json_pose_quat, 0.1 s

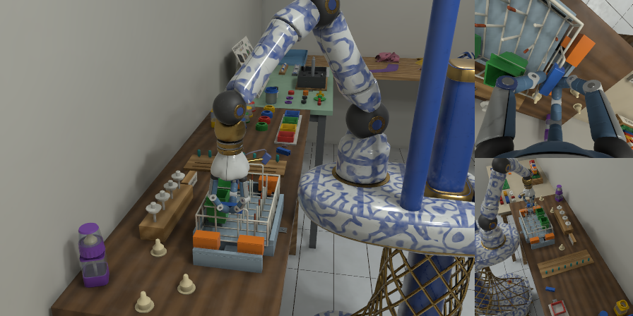R 366 289 143, 1 -1 -100, -6 100 -2, 16, tips 0 -23 145, 7 10 142, -8 10 143. Base. Camera 121 1182 686, 23 -88 -41, -97 -24 -1
{"arm": {"position": [0.366, 0.289, 0.143], "rotation": [0.004, -0.030, 1.000, -0.007], "gripper": 0.016, "thumb": [0.000, -0.023, 0.145], "index": [0.007, 0.010, 0.142], "middle": [-0.008, 0.010, 0.143]}, "base": [0.000, 0.000, 0.000]}

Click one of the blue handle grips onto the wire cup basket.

{"arm": {"position": [0.366, 0.289, 0.142], "gripper": 0.044, "thumb": [0.000, -0.032, 0.146], "index": [0.025, 0.016, 0.145], "middle": [-0.027, 0.016, 0.146]}}
